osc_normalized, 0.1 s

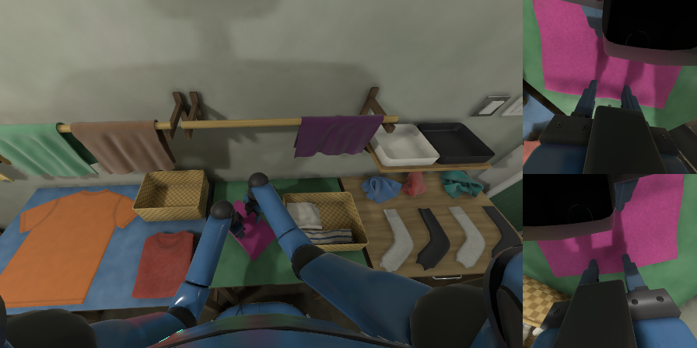R 514 9 813, -10 11 -99, 74 68 0, 45. L 449 80 813, 11 -12 -99, -74 -68 0, 46. Base. Head -3 52. Camera 106 -4 1626, 62 -3 -78, -5 -100 0

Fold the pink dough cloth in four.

[-0.006, 0.007, -0.030, 0.000, 0.000, 0.000, 0.04, -0.002, 0.012, -0.030, 0.000, 0.000, 0.000, 0.02, 0.000, 0.000, 0.000, 0.000, 0.000]
